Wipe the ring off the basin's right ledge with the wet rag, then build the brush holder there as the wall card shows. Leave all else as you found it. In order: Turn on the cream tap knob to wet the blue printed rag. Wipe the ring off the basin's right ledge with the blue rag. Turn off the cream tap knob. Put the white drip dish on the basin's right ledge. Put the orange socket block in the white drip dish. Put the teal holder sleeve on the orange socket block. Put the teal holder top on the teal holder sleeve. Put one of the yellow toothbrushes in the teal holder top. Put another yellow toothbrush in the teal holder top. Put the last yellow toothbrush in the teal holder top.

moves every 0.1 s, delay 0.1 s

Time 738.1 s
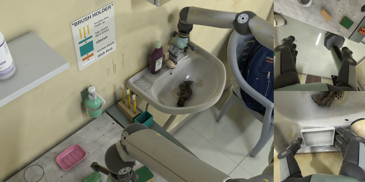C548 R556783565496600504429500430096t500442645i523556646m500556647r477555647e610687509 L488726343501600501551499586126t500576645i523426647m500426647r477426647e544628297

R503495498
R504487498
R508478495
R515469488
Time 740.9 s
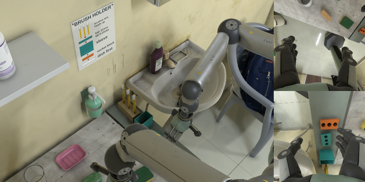C548 R546788438495600506430500429096t500442645i523556646m500556647r477556647e588683487 L488726343501600501551499586126t500576645i523426647m500426647r477426647e544628298

R499509487
R501504495
R502502498
hold
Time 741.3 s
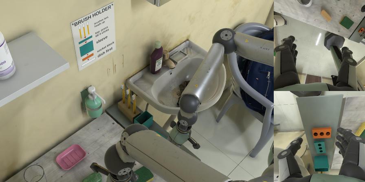C548 R545794430495600505430500429096t500442645i523556646m500556647r477556647e584686480 L488726343501600501551499586126t500576645i523426647m500426647r477426647e544628298

hold
hold
hold
R501499501
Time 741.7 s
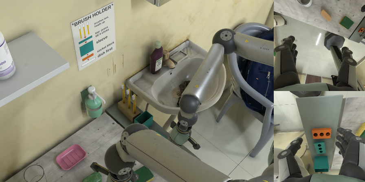C548 R545794429495600505430500429096t500442645i523556646m500556647r477556647e584687480 L488726343501600501551499586126t500576645i523426647m500426647r477426647e544629298

R501499502
R501499502
hold
hold
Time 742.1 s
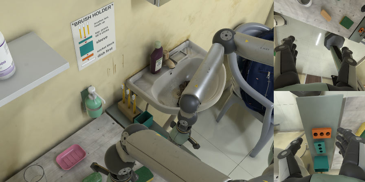C548 R544794430495600505430500429096t500442645i523556646m500556647r477556647e584687480 L488726343501600501551499586126t500576645i523426647m500426647r477426647e544629298

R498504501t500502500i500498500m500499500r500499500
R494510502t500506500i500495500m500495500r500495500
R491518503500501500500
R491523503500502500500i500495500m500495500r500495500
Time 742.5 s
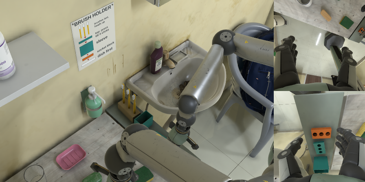C548 R543796430495600505430500429094t500443645i523554646m500555647r477555647e583688479 L488726343501600501551499586126t500576645i523426647m500426647r477426647e544629298

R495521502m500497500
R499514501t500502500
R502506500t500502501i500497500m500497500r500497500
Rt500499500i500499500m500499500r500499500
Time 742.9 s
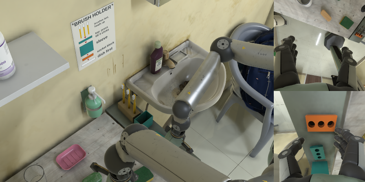C548 R540805431495600505429500430085t500447645i523550646m500550647r477550647e583694476 L488726343501600501551499586126t500576645i523426647m500426647r477426647e544629298

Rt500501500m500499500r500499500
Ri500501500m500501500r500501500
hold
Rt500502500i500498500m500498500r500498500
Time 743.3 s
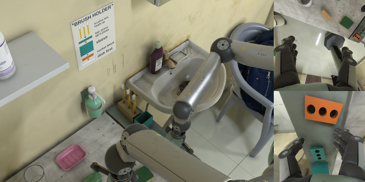C548 R540806431495600505429500430083t500448645i523549646m500549646r477549647e583695476 L488726343501600501551499586126t500576645i523426647m500426647r477426647e544629298

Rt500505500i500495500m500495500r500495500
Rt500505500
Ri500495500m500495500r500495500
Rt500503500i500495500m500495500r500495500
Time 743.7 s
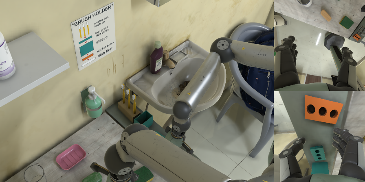C548 R540806431495600505429500430077t500451645i523545646m500546646r477546647e583694476 L488726343501600501551499586126t500576645i523426647m500426647r477426647e544629298

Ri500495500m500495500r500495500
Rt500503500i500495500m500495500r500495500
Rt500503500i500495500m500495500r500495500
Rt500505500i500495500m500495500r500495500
